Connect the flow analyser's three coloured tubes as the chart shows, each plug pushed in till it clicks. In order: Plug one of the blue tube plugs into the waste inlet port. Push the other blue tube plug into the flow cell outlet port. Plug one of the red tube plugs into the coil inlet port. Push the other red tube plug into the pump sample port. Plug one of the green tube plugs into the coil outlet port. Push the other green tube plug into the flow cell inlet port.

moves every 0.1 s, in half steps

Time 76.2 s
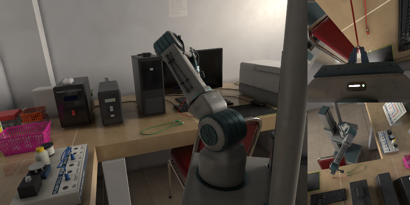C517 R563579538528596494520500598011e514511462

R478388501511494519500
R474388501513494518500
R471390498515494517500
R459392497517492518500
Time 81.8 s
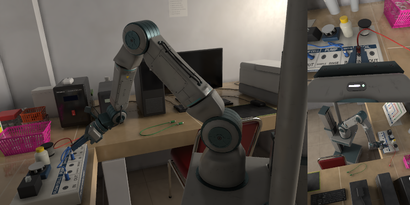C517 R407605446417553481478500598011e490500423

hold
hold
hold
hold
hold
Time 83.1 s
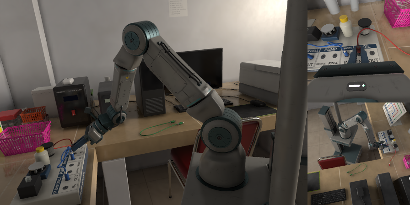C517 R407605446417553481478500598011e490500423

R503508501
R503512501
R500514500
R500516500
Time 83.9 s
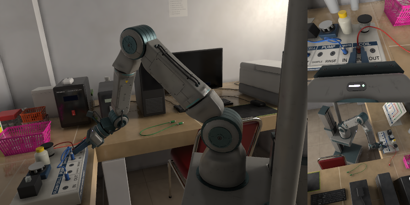C517 R407609447416551481477500597011e487503425

hold
hold
R497514499
R497508499
R499500498
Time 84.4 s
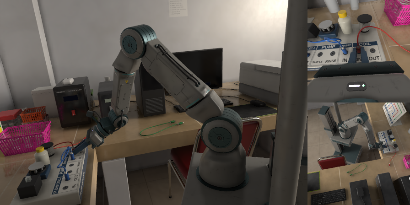C517 R407609447417552481478500597011e487503425

R499496498
R500494500
hold
hold
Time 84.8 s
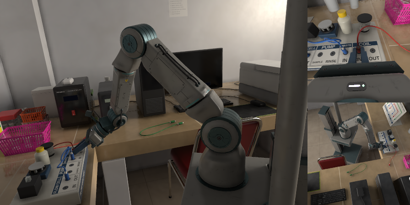C517 R407609447418554481478500598011e488503424

R500494500501500502512
hold
hold
hold
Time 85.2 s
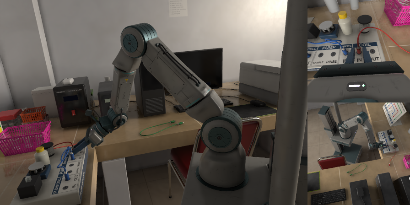C517 R407608446417553481478500597023e488502424

R510494502
R524476504
R530452513502500499503
R525432521509498496500
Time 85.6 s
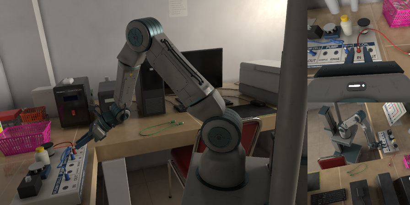C517 R412601448418554482478499597026e493498423

R513424529516496491500
R499420536522492486500
R489432543527490481500
R488456545530490480500
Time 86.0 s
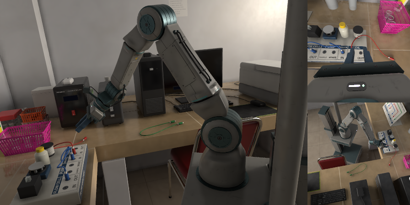C517 R411586456425565488471485595026e503490418

R487480543530490480500
R489494543530490480500
R489500543528488480500
R491504542528488479500
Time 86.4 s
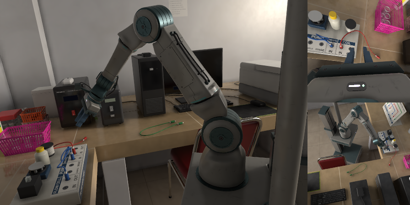C517 R409584466436577497460470587026e501491416

R491510542528488479500
R490512540528486479500
R491512542527486477500
R491514542526486475500
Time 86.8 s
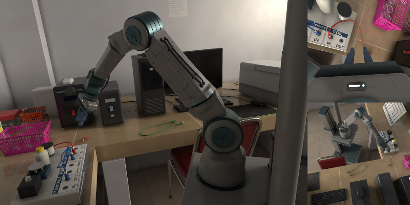C517 R407587475450586508446462575026e493496414

R492516541526486475500
R492516541524486476500e452538487
R492514541524484476500e451540489
R491514542523484474500
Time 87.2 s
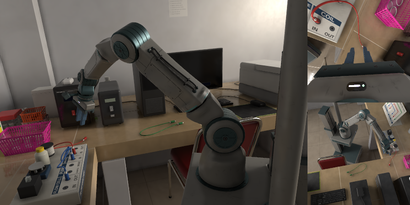C517 R405590483465592519431461561026e483503412

R491514544523484474500
R493516543521484473500
R492514541521484473500
R492514541520484471500
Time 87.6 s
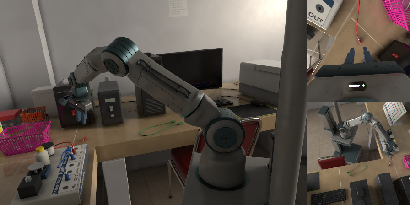C517 R404592491479594528419467548026e474513412

R492514541518484472500
R491514544518484472500
R491512544517484470500
R492512541516484468500
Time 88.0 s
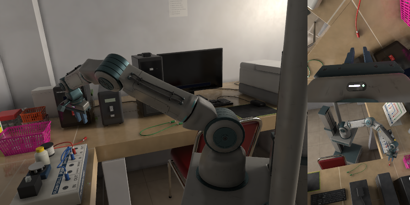C517 R402595501498592540407483533026e466525416

R494510540513486472500
R493510534511488475500
R495508527511490480500
R496506520509492485500
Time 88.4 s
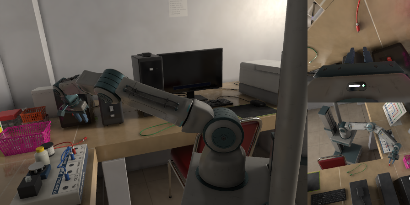C517 R400597507510587548403498524026e462537422

R500502513505496491500
R501500506
hold
hold
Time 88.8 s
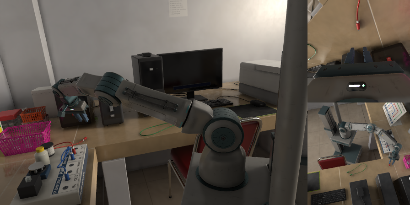C517 R400597509512586549403500523026e461540424

hold
hold
R498518496
R497538493
R495556489
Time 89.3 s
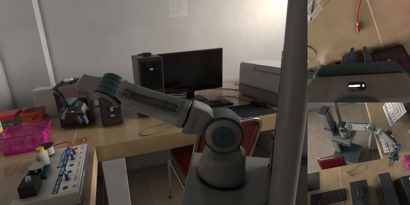C517 R400601508511587549403500523026e460541423

R496562486502498499500
R497560488
R497552488
R497538493
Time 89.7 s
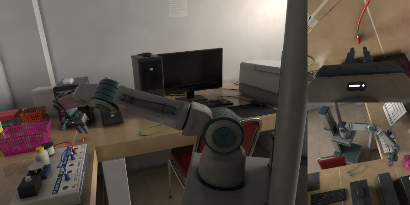C517 R399613505511586550402500522026e458546420

R499528494
R499514498
hold
hold
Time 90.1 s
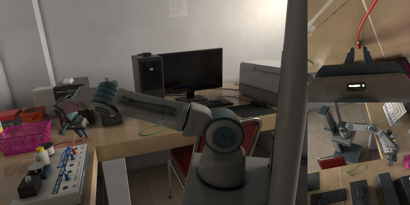C517 R399617505511586550402500522026e458547420

hold
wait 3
R500512500
R499526503
R501528502498500501500
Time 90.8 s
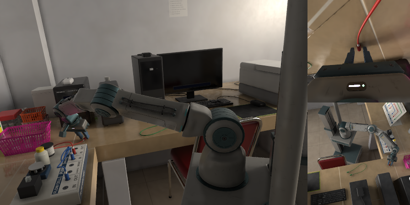C517 R399621505511586549402500522026e457549420

R500520500
R500508500
R500508500
hold
R500508500500500500473
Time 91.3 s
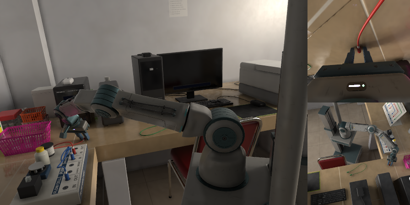C517 R399622505511586549402500522026e457550420

hold
hold
hold
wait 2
R500482491496500502500
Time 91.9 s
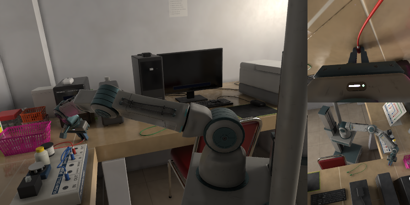C517 R399622505511586549402500522011e457550420

R502452481494502505500
R503414472491502509500
R504398465489502509500
R505392463489504509500
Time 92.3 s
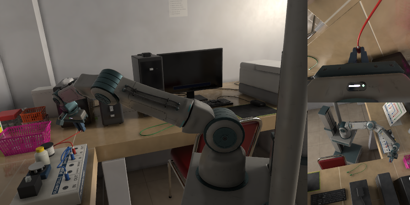C517 R399604499506590543403495524011e461537417

R506392460489504509500
R505396454485504511500
R505402445480506514500
R507412433475508518500e541432479
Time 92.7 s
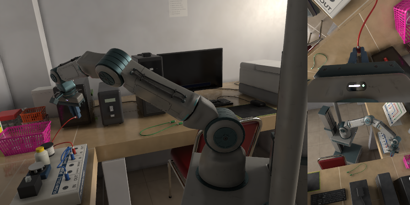C517 R401582488499595532405489528011e468521414

R510426425472508521500
R508444422471510522500
R508458422468510521500
R509472423466510522500
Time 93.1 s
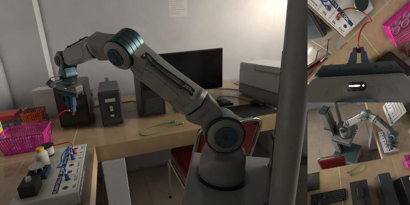C517 R402571471484598511410481538011e478507409

R509478423466510522500
R510484425467510519500
R508488426467508519500
R507490424466508518500
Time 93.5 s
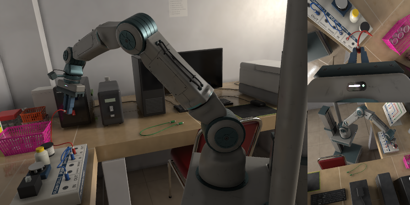C517 R404568455469595490416478549011e488498407

R510490425464508518500
R511492427464508518500
R511494429464508517500
R511498429465508516500
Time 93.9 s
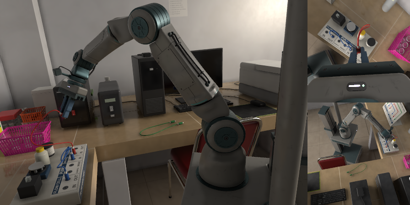C517 R406567440456584469422482560011e498491407

R513504428465508516500
R516510429463508515500
R519520432463506515500
R522536433463504515500
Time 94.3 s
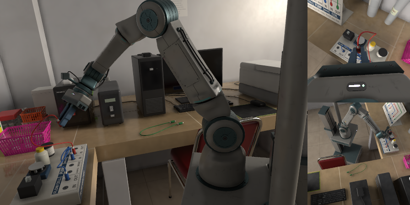C517 R409570426446570453427489567011e504488407

R526552437465504514500e491506509
R525568449470504512500e474516510
R519576460476504509500
R513578476483502506500
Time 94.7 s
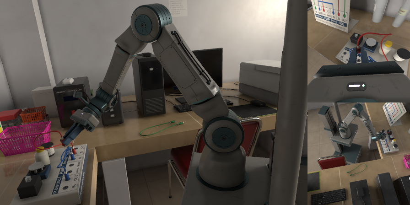C517 R414585414439552440430499571011e499491410

R508576488
R503572497
R499566498500500500500
R500556500
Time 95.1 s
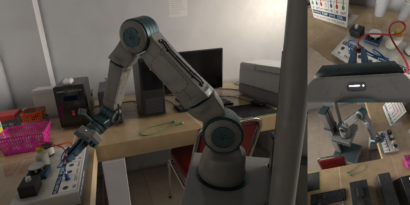C517 R415600413439550439430500571011e490498414

R500542500
R503522501
hold
R500500500
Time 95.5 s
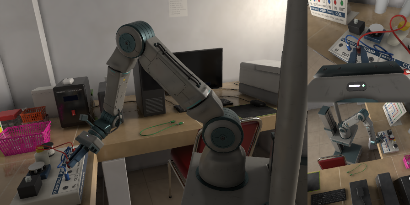C517 R415604414439550439430500571011e486501415

hold
hold
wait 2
R500502500
R499506498
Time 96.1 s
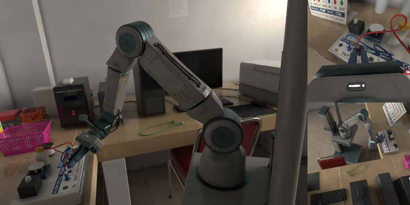C517 R415605413439551439430500571011e486501415

R497508499
R497508499
R500510500
R500514500
